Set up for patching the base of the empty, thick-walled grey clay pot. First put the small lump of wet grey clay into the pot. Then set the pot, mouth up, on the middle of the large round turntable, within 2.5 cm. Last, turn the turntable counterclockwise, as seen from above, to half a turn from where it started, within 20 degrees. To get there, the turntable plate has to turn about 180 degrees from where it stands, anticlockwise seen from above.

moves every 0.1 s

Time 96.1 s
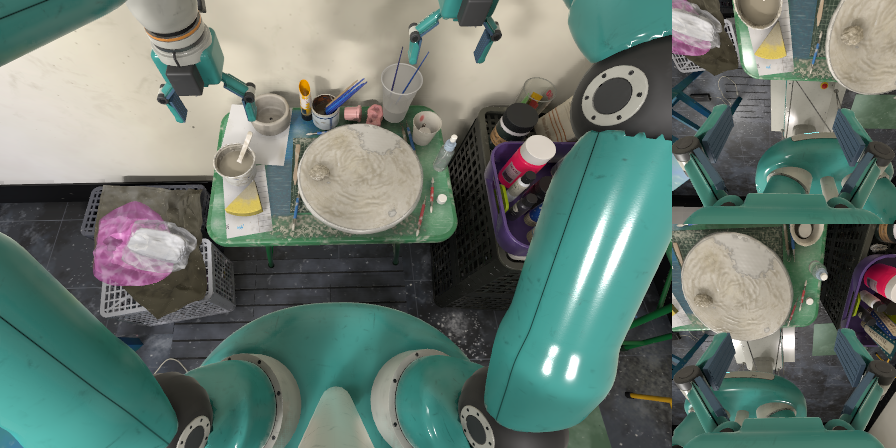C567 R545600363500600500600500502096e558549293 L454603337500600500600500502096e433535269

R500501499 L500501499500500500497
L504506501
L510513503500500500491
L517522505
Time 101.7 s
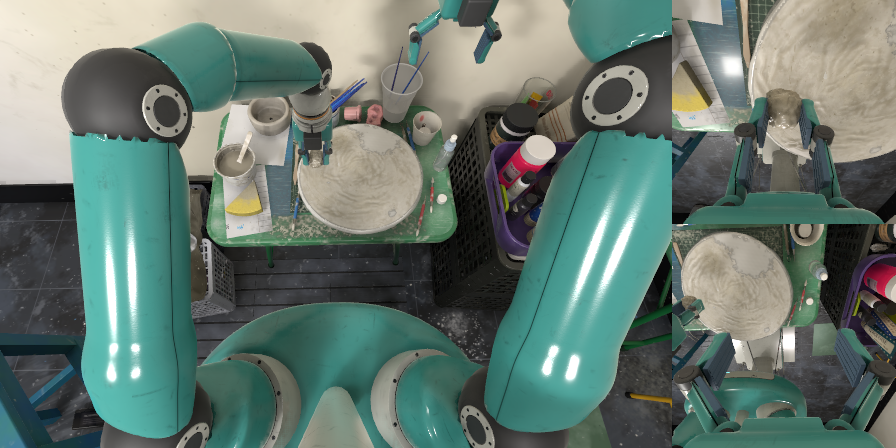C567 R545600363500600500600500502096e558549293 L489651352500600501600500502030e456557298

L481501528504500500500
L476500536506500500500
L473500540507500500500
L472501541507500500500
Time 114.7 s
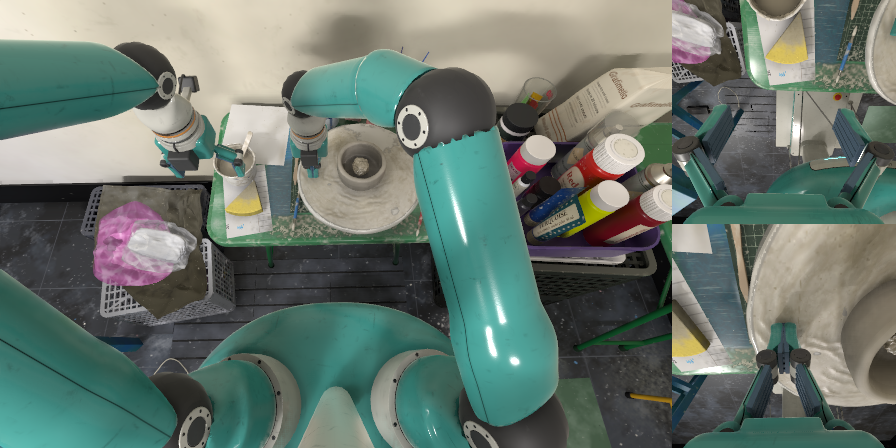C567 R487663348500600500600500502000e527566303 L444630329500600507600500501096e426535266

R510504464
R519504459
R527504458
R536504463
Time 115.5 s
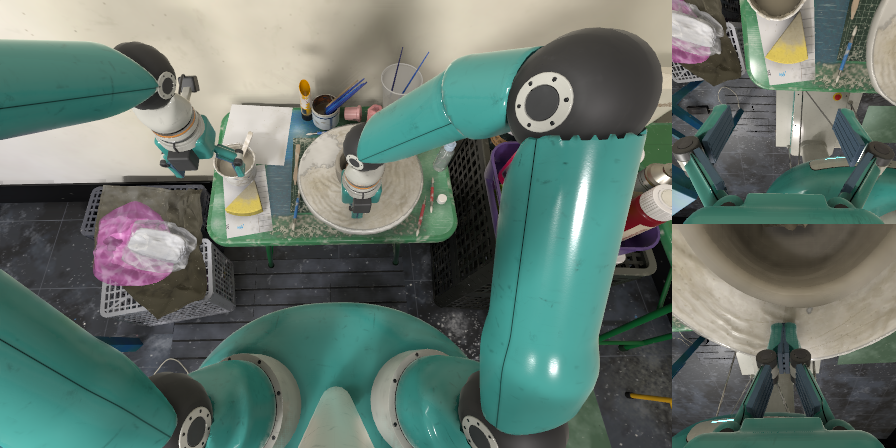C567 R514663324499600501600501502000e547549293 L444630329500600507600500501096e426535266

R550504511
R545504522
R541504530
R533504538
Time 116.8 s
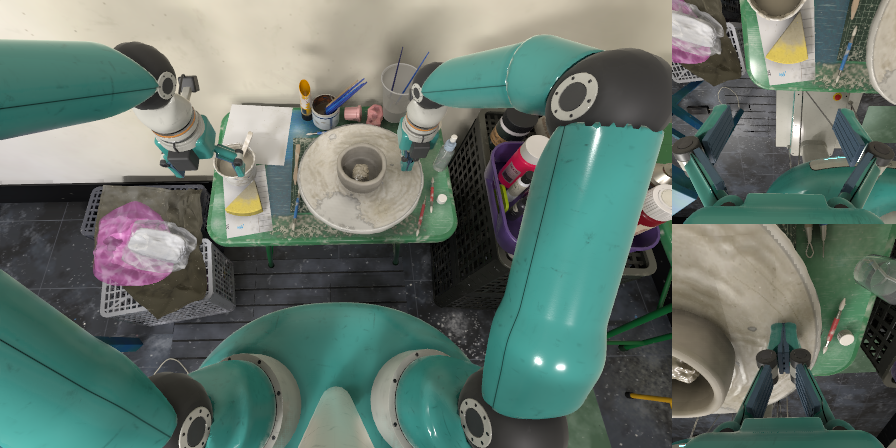C567 R541663354500600500600500502000e561560302 L444630329500600507600500501096e426535266

R501503499
R501497499
R501490499500500500540
R500478499500500500540
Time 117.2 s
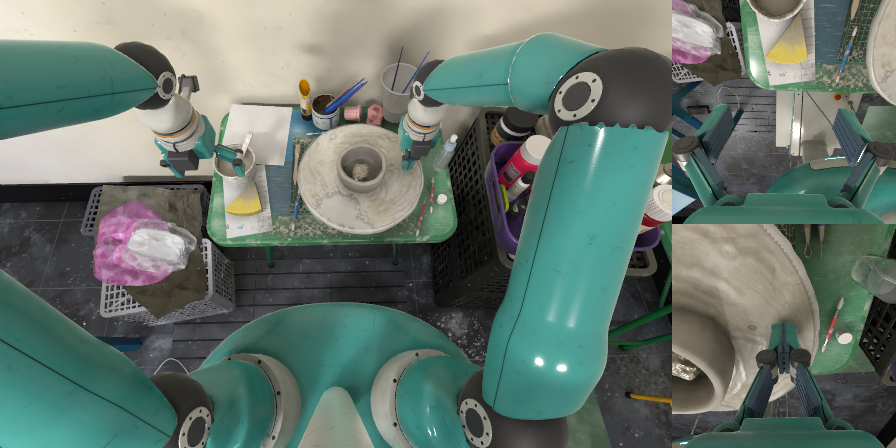C568 R541662354500600500600500502000e562559301 L444630329500600507600500501096e426535266

R500468498500500500540
R503462491500500500540
R507461482500500500540
R509464476500500500540
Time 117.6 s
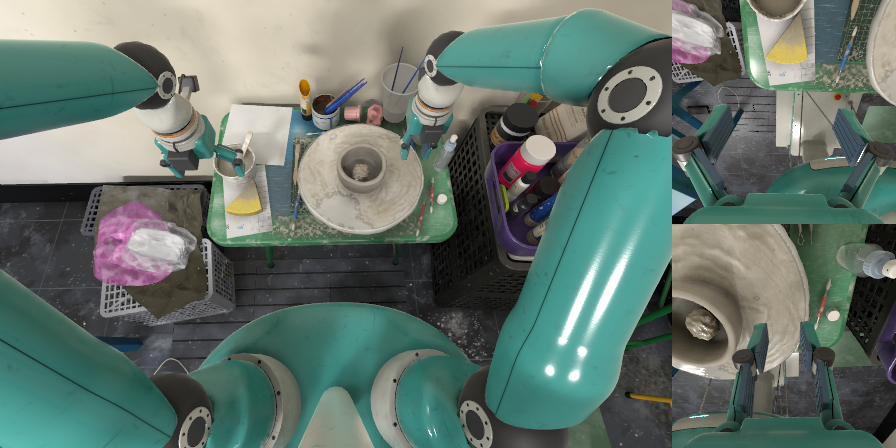C568 R542647351500600500600500502032e563549292 L444630329500600507600500501096e426535266

R509469475499500500540
R508478479499500500540
R506486486500500500529
R503494493
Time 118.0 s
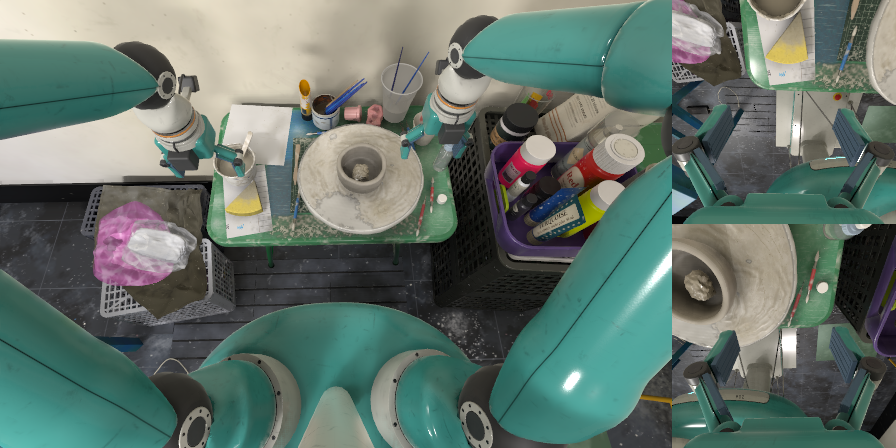C567 R545635342500600501600500502088e567541282 L444630329500600507600500501096e426535266

hold
R500501499
hold
hold
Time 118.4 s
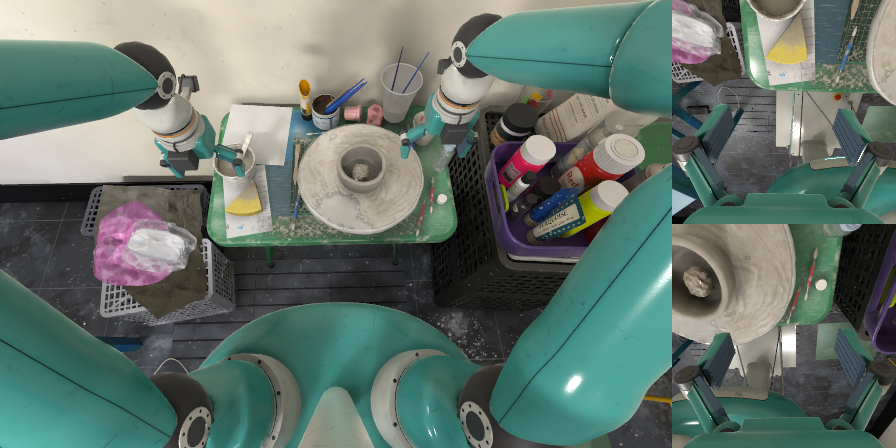C567 R546633340500600500600500502096e567541281 L444630329500600507600500501096e426535266

hold
hold
hold
hold
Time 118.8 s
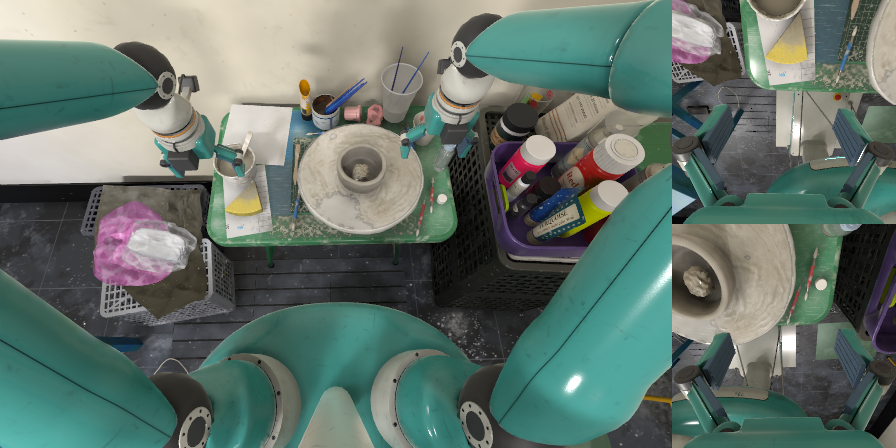C567 R546633340500600500600500502096e567541281 L444630329500600507600500501096e426535266

hold
hold
hold
hold
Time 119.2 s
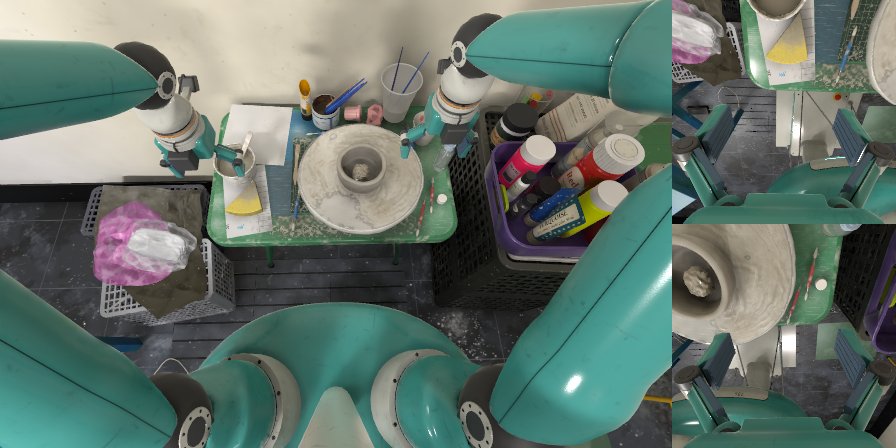C567 R546633340500600500600500502096e567541281 L444630329500600507600500501096e426535266

done
